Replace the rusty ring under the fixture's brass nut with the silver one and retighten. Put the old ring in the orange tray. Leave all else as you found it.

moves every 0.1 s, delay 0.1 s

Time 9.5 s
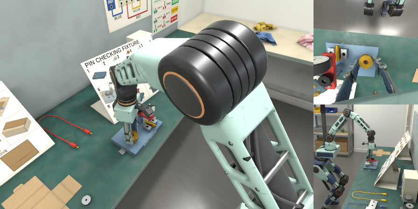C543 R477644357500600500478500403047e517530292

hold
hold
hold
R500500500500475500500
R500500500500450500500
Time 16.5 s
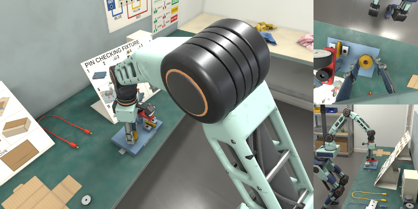C543 R477644357500600500503500400046e517529293

R500500499500442500500
R500500499500440500500
R500501499500440499500
R500501499500440499500e513499512
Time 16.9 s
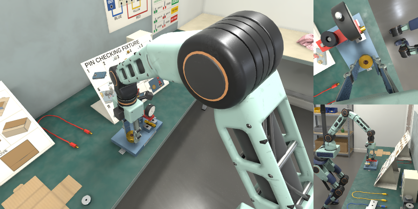C543 R477644357500600500580500439046e523528297

R500501499500441500500
R500501499499441499500
R500501499499440499500
R500501499499440499500
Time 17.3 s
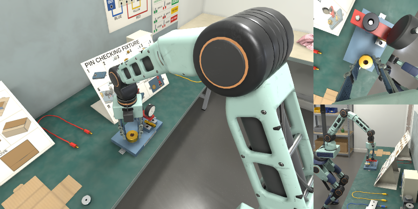C543 R477644357500600501597500523046e528527301

R500501499500439499500
R500501499500440498500
R500501499500440498500
R500501499501441499500
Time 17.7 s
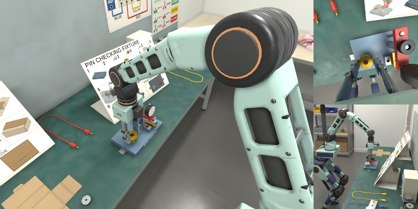C543 R477644357499600500541500591046e533528306

R500501499501441499500
R500501499501440499500
R500501499501440499500
R500501499500440500500e513504513
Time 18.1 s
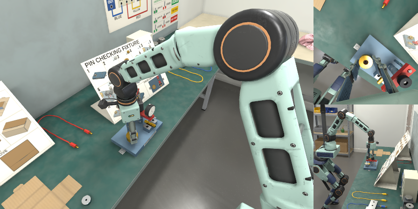C543 R477644356500600500455500589046e537529310

R500501499500441500500
R500501499500441500500
R500501499500443500500
R500501500500456500500
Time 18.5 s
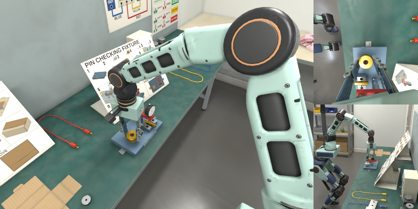C543 R477644356500600500402500521046e542531316

R499501500500472500514
R499501500500487500509
R500501500500496500500
hold
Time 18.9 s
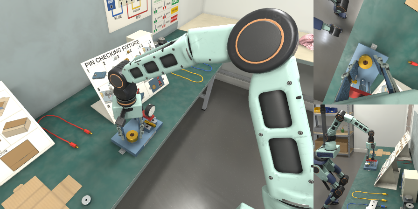C543 R477644356500600500401500485055e545532318

R500500500
hold
hold
R500500500500525500500
R500500500500550500500
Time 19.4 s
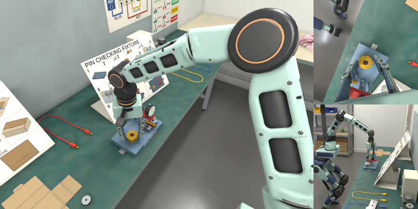C543 R477644356500600500401500490055e545532318

R500499500500558500500
R500499500500559500500
R500500500500560500500
R500500500500560501500
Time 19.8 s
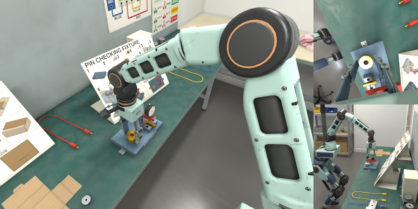C543 R477644356500600500428500570055e540530313

R500500500500559501500
R501500500500559500500e491498491
R500500500500559500500
R500500501500559500500
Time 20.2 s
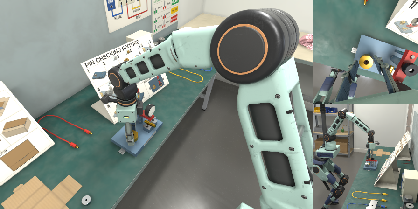C543 R477644356500600500510500600055e535528308

R500500500500559500500
R500500500500560500500
R501500500500560500500
R500500500500560500500
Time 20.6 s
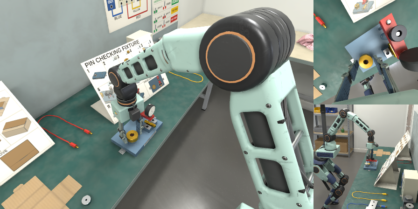C543 R477644356500600500584500554055e531528304

R500500500500559500500
R500500500500559500500
R500500500500560501500
R500500500501560501500
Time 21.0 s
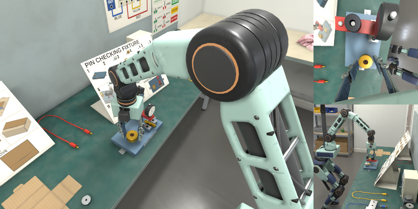C543 R477644356500600500595500469055e526528300

R500500500500560500500
R500500500500560500500
R500500500500559500500e491502492
R501500499500557500500
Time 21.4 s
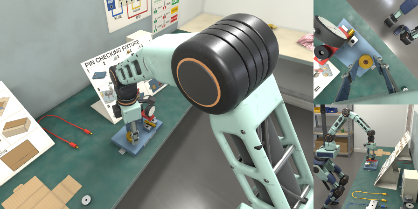C543 R477644357500600500535500406055e521528295

R501500500500544500500
R500500500500529500481
R500500501500513500500
hold
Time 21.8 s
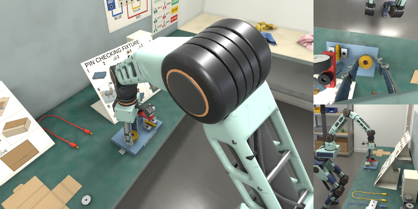C543 R477644356500600500478500402053e518529292

R500500500
hold
hold
hold
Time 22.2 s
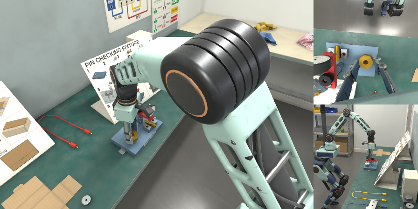C543 R477644357500600500478500403047e517529292

hold
R500500500500476500500
R500500500500452500500
R500500499500444500500
R500500499500443500500
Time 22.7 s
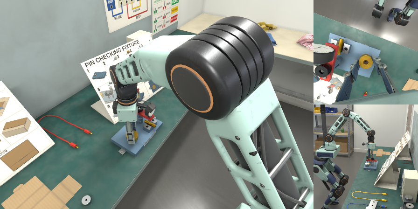C543 R477644357500600500513500401046e519529294

R500500499500442500500
R500500499500443500500
R500500499500443500500
R500500499500443499500
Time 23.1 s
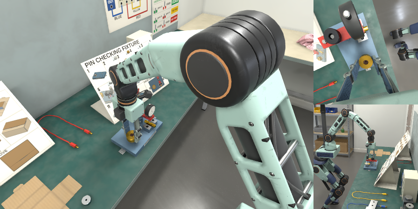C543 R477644357500600500584500446046e524528298

R500500499500443499500
R500500499500443499500
R500501499500443499500
R500501499500442499500
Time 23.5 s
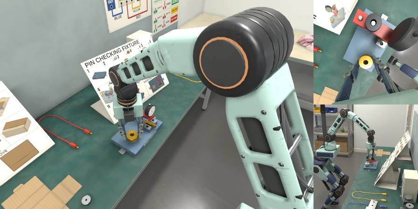C543 R477644357499600501596500528046e529527302

R500501499500442498500
R500501499500442498500e511502513
R500501499500442499500
R500501499500442499500
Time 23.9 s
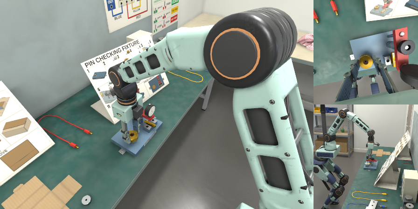C543 R477644357500600500541500591046e533528307

R500500499501442499500
R500500499500442500500
R500499499500443500500
R500499499500443500500
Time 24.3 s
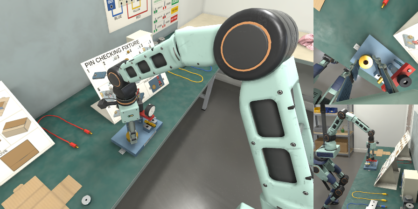C543 R477643356501600500457500590046e538529311

R500498499500443500500
R500498500500445500500
R500499500499458500500
R500499500499474500500
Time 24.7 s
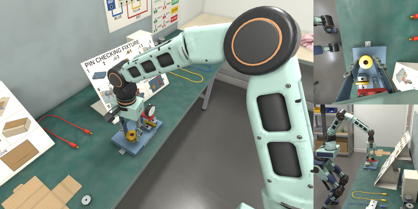C543 R477643356500600501403500526046e542530315

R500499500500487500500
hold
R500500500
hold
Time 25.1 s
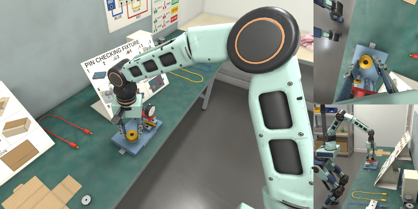C543 R477643356500600500400500501046e544531317

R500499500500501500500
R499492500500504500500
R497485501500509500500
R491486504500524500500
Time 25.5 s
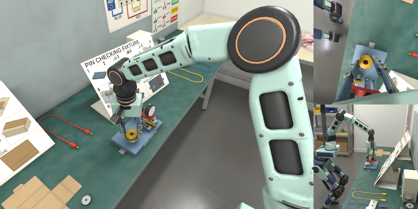C543 R476641356500600500400500505047e544531316

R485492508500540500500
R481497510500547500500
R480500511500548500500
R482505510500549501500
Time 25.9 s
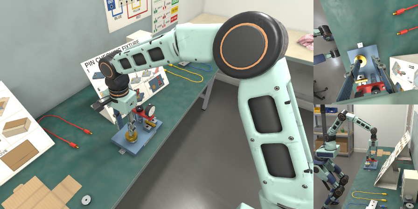C543 R470637360500600500420500560039e538532315

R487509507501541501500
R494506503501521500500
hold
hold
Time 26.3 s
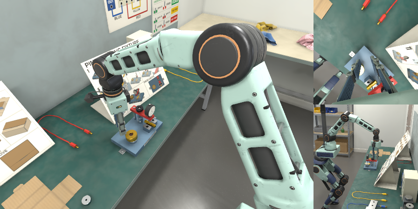C543 R465640362500600500455500589036e531535315

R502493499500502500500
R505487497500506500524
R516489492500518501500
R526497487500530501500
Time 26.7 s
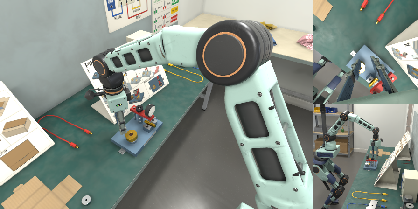C543 R467636361500600500462500592043e532533313

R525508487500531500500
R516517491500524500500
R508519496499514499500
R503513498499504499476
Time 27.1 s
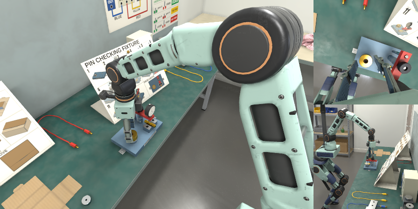C543 R476641357500600500502500600060e535527307

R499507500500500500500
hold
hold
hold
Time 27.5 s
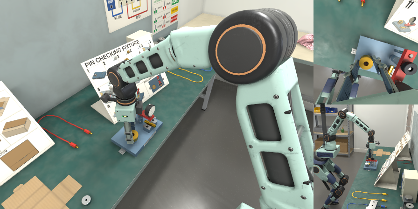C543 R476643357500600500503500600047e534528308

hold
hold
hold
R500495500500498500500
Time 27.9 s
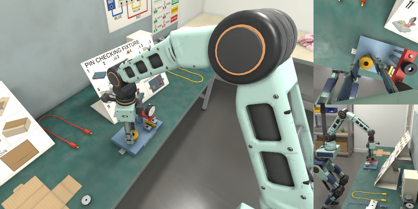C543 R476643357500600500503500600046e534528308

R500490500500495500500
R495486503500490500500
R489484506500485500500
R481489510500487499500
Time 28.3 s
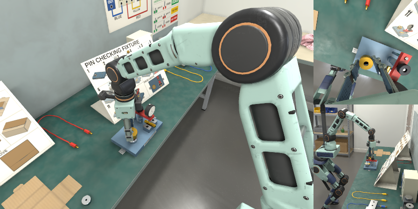C543 R475639357500600500492500600046e535528308

R477498513500492500500
R479510511
R486519507
R493522504
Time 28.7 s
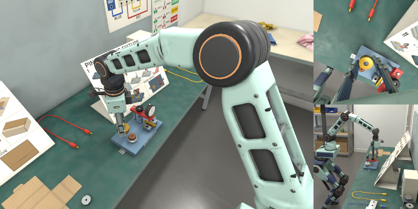C543 R466640362500600499481501598046e530533313

R498521501
R500515500
R500509500
R500504500
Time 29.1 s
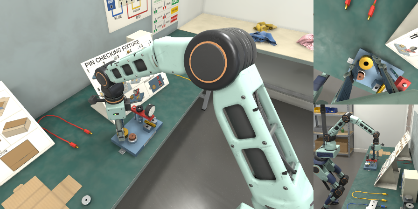C543 R465648362500600500481500598046e528537316

hold
hold
R500500500
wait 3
R500500500500500500514
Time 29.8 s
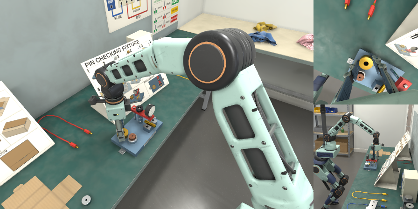C543 R465648362500600500481500598046e527537316

R500500500500500500509
hold
hold
R500497500500501500500
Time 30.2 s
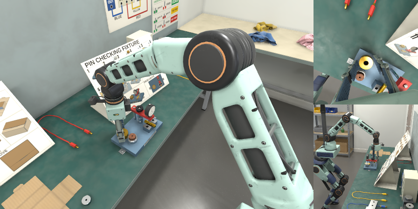C543 R465648362500600500481500598055e527537316

R500490500500505500500
R504481498500514500484
R513473494500531500500
R522475489500542500500
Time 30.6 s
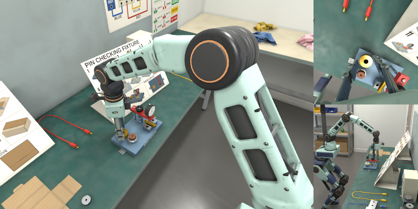C543 R465644362500600500491500600050e528535314

R528493485500542500500
R526510486499535500500
R515516493499522500500
R504512499500509500480
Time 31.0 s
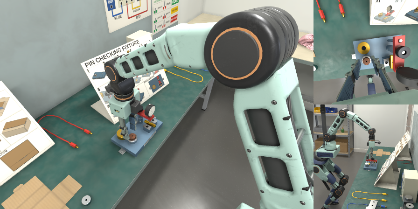C543 R476640357500600500548500588039e532527305

R500506499
hold
R500500500
hold
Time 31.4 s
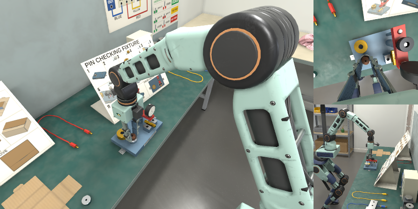C543 R477643356500600500555500583028e532527305

hold
hold
hold
R500494500
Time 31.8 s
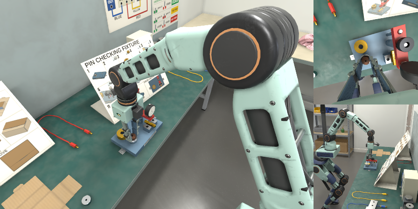C543 R477643356500600500555500584028e532527305

R499486500500501500500
R494471498500505500500
R488460495499510499500
R474457490500516499500
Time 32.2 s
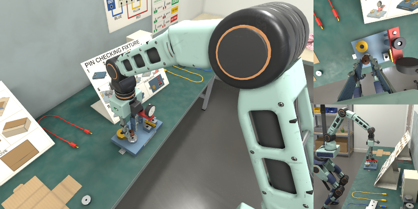C543 R475635356500600500559500581028e533526303

R463462487500520500500
R461469486500520500500
R466475488500516500500
R475483491500510501500
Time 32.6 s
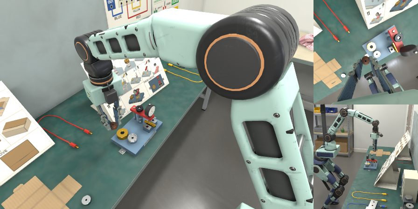C543 R461619350501600500579500561028e528526298

R486490495500505501500
R494495498
hold
hold
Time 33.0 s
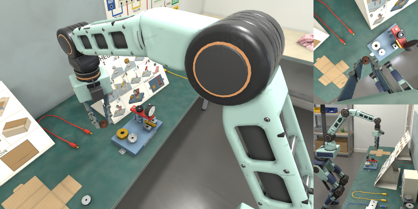C543 R455615348500600500583500555028e524527297

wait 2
R500497500e501497502
R500491500e500492502
R500485500e500486501
R500480500e500482500
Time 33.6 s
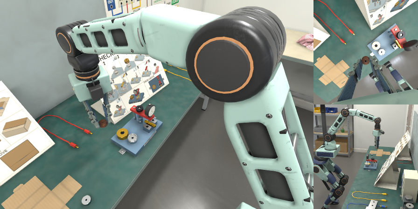C543 R455613349500600500583500555028e525525298

R500475500e500480500
R500477500e500480500
R500479500e500480500
R500479500e499480500
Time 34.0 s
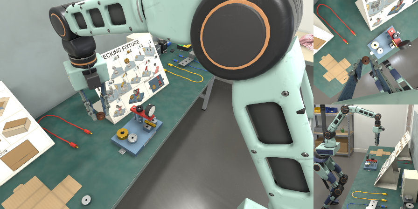C543 R455604349500600500583500556028e525517298

R500481500e499480500
R500481500e500480500
R501480500e500480500
R501480500e500480500
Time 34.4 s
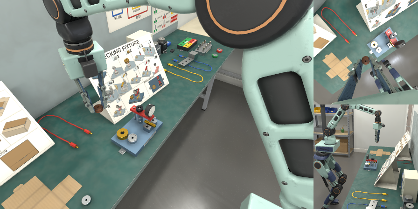C543 R455595349500600500583500556028e525508297

R500481500e500480501
R500481500e499480501
R500479500e499480500
R500478499e500480500
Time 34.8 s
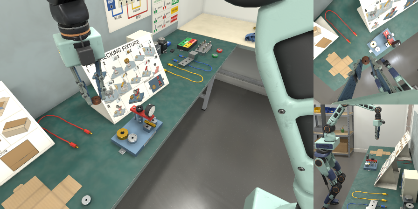C543 R455586349500600500583500556028e525500298

R500480500e500481500
R500481500e499481500
R500482500e499481501
R500484500e499481501
